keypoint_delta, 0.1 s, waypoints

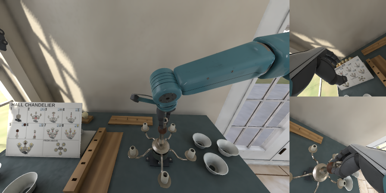R 75 288 308, -3 100 -6, 45 7 89, 16, tips 13 31 124, 23 60 125, 4 63 125. L -406 -2 274, 0 100 0, 18 0 -98, 50, tips 15 -14 125, 21 -79 125, 4 -80 126. Base. Head -11 27. Camera 546, 0 46 89, 100 0 0

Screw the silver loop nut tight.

R506499498492501524495499485t509526490i498487495m501491496 L502500500501499496500500505t500500500i500501501m500500500 B501500500 E496500
